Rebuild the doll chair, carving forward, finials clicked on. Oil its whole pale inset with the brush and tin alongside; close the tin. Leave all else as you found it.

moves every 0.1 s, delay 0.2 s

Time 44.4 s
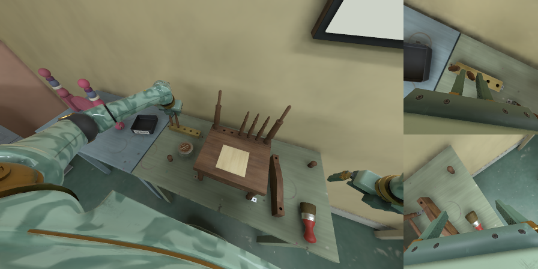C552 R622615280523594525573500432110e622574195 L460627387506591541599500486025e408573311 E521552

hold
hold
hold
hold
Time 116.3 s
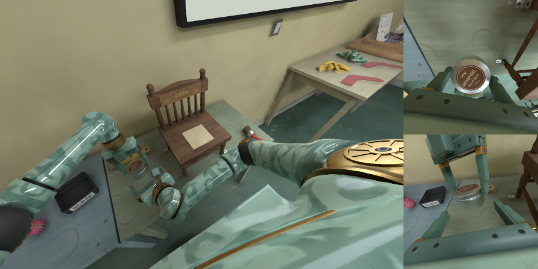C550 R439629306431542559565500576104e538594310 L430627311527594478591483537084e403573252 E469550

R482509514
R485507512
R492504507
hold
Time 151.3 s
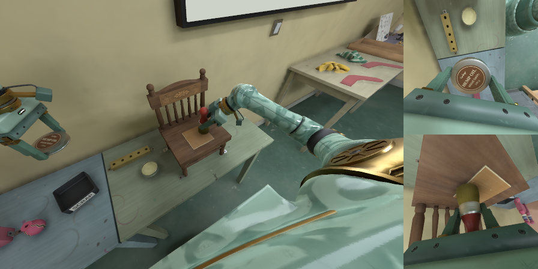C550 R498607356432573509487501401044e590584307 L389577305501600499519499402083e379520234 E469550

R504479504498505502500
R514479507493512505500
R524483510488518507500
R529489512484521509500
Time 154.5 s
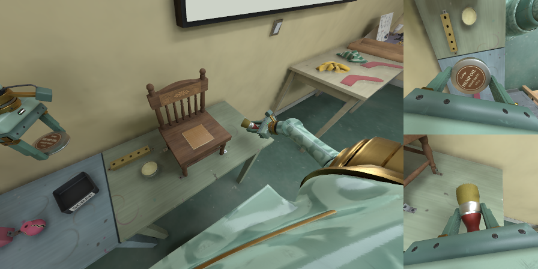C550 R569641383449560562563476574044e605589279 L389576305501600499519499402083e379520234 E469550

R510520501488518510500
R507519501492512506500
R504519500496507503500
R501518500
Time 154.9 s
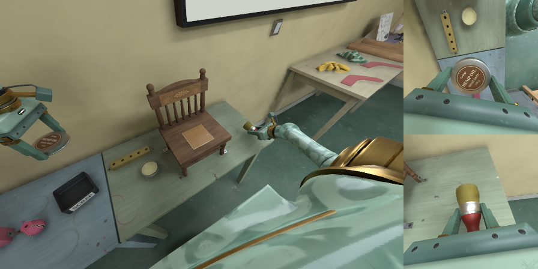C550 R573650383456564563581498558044e603590281 L389576305501600499519499402083e379520234 E469550

R500515499
hold
hold
R500499500
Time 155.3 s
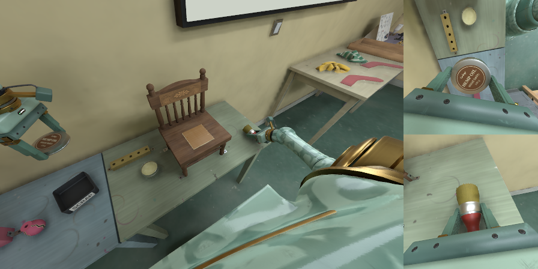C550 R573656383457564564583500556044e600593281 L389576305501600499519499402083e379520234 E469550

hold
R500500500
R500501500
R500503499
R500504499
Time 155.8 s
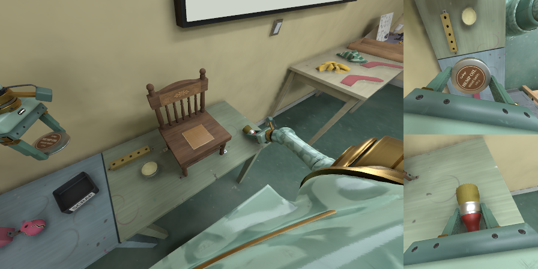C550 R573656383457564564583500556044e599593281 L389576305501600499519499402083e379520234 E469550

R500504500
R500503500
R501504499
R500499499
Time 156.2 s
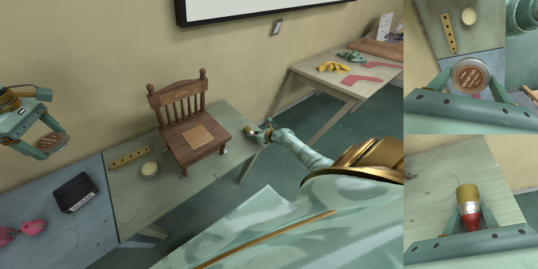C550 R573658384457564564583500556044e598594282 L389576305501600499519499402083e379520234 E469550

hold
hold
hold
hold
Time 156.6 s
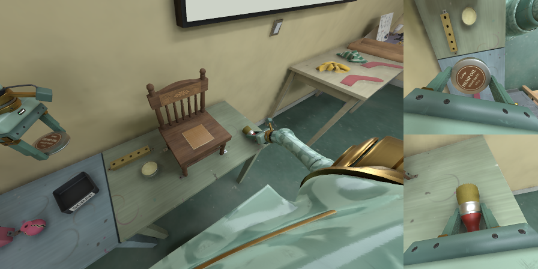C550 R573658383457564564583500556044e598594281 L389576305501600499519499402083e379520234 E469550

R501499500
R501500500500500500526 L502503501
L508511503500502500500
L515521507500504500500
L522532511500506500500
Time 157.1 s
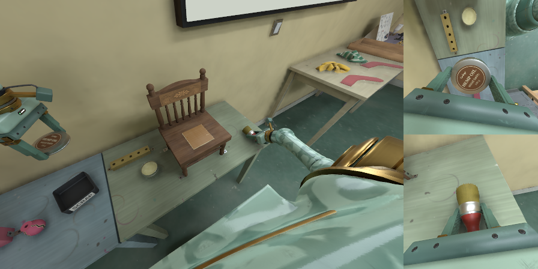C550 R573658384457564564583500556070e598594282 L390578305501600499519499402083e380521235 E469550

R502497498 L527539514501507500500
R505489492 L530542516501507500500
R508478486501498498500 L532542517501507500500
R508468480504493494500 L533542516501508500500
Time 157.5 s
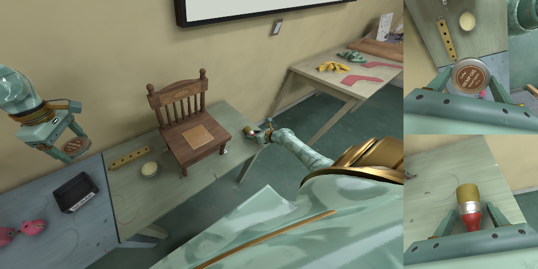C550 R574657383457564564583500556070e601593280 L400592311501600499510499400083e383529243 E469550

R503464479508486487500 L532543516501508500500
R494468483512477479500 L531544516501507500500
R486474488515472474500 L529545515501507500500
R483477490516470472500 L525544514501507500500
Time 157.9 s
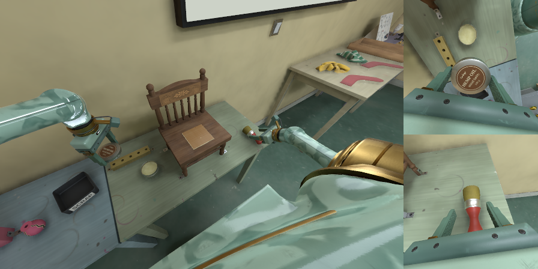C550 R576644375458565563573483566070e612582273 L413611318501600499498499400083e392541254 E469550

R482478490516469472500 L521539511501506500500
R481478490516468473500 L514530507501504500500
R481479491516468473534 L508522504501503500500
R480480491515469474500 L503516502
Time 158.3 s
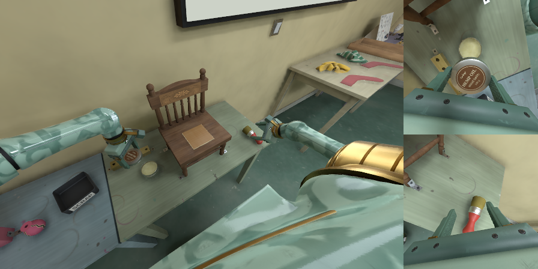C550 R568634371458568560523445580070e617575273 L423628323501600499489499401083e402552260 E469550

R480481491515469474500 L501511500
R479482490515468474500
R479481491515467475500 L500501500
R479481491515467476500
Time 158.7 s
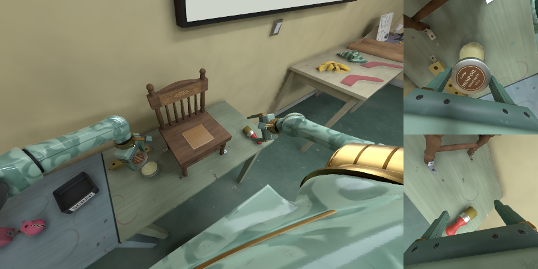C550 R560626367459572556463431562104e620567277 L425635324500600499487499401083e404555260 E469550

R478483491515467476500
R478484491515466476500
R477484491515466476500
R477485491515466477500
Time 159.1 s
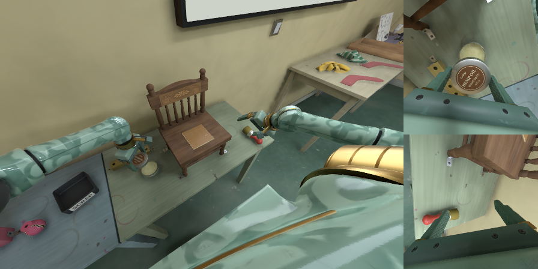C550 R551619363460575553419444517104e621557285 L425635324500600499487499401083e404556260 E469550

R477485491514466477500
R477485491514465478500
R476486491514465478500
R475487491514465478500
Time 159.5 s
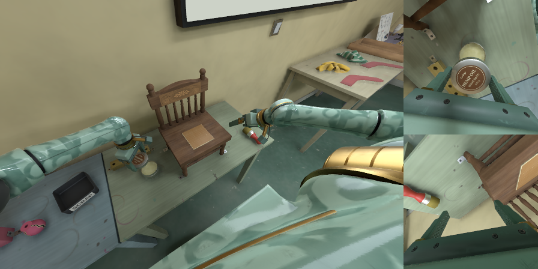C550 R541612359461578549410478462104e619548294 L425635324500600499487499401083e404556260 E469550

R475488491514464479500
R475489491514464479500
R475489491514464480500
R475490491514463480500
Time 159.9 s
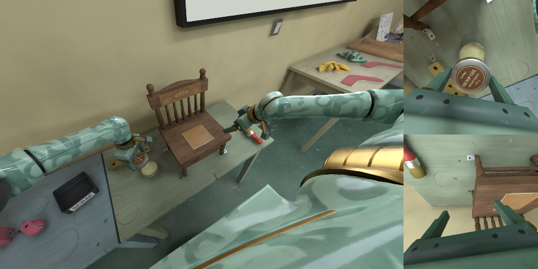C550 R530607356462581545441516421104e613539305 L425635324500600499487499401083e404556260 E469550

R475490491514463481500e477476524
R475491491513463481500e474476523
R474492491513463481500e470475523 L500500499
R474493491513462482500
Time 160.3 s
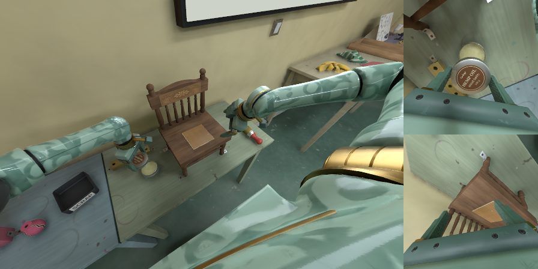C550 R519603352463583542498544410104e603528315 L425635325500600499487499401083e404556260 E469550

R474493491513462482500
R474493490513462483500
R474494490513461483500
R474496490513461484500e462478511
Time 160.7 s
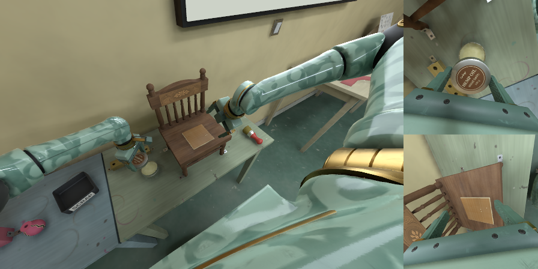C550 R508600348464586537557552436104e588516324 L425635324500600499487499401083e404555260 E469550

R474497490513461484500e462478508
R474497490512461485500e460479505
R474498490512460485500e467489505
R473498490512460485500e475501507
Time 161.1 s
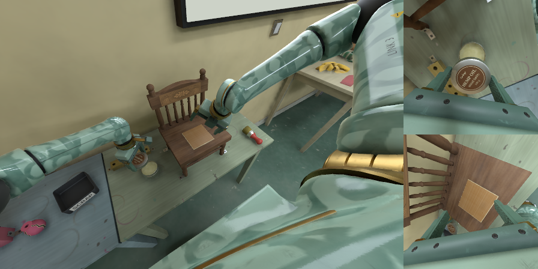C550 R496599344465588534591540490104e571506327 L425635324500600499487499401083e404556260 E469550

R474500490512460486500e481511509
R475501490512461487500e479508507
R477501491510465489500e481508506
R482501492508472491500e484505504
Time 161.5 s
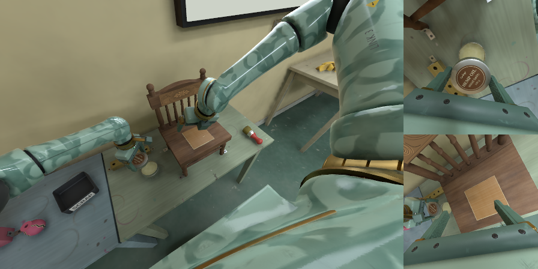C550 R485598340467590529586516549104e560507330 L425635324500600499487499401083e404556260 E469550

R489500495505481495500e488500501
R495500497503491498500e494498500
R499499499
hold
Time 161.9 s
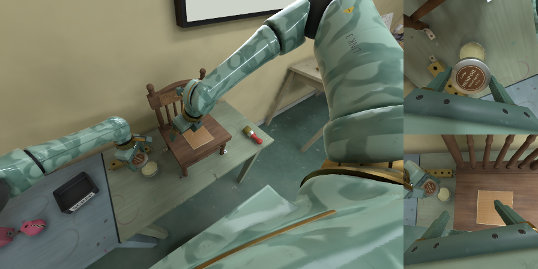C550 R478599337467591526564501577104e555508331 L425635324500600499487499401083e404556260 E469550

hold
hold
L504505498503500499500
L508511497507500499500
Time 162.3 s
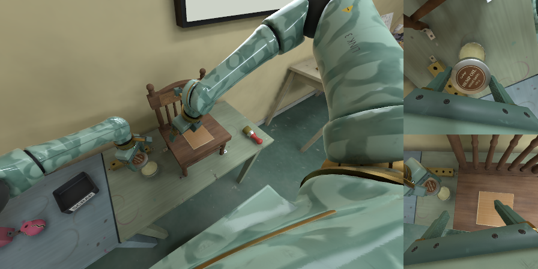C550 R478599337467590527563500577104e555508331 L425635324500600499487499401083e404556260 E469550

L510518496510500499500
L513522495513500498500
L512520495512500498500
L509515496509499498500
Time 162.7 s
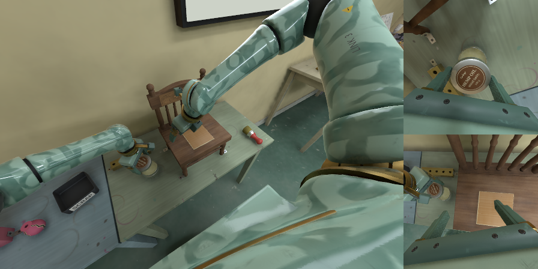C550 R478599337467590527563500577104e555508331 L429642323502599513487513402083e400560256 E469550

L505512498
L502510499502500500500
L501507501
L501506502500500500500
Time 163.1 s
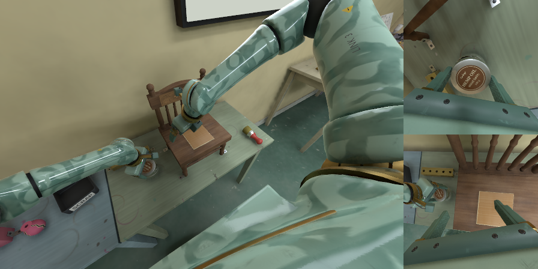C550 R478599337467590527563500577104e555508331 L431648322503598521488522403083e399563253 E469550

L501504504498500500500
L500502505497500501500
L501501504494500501500
L500502502492500501500
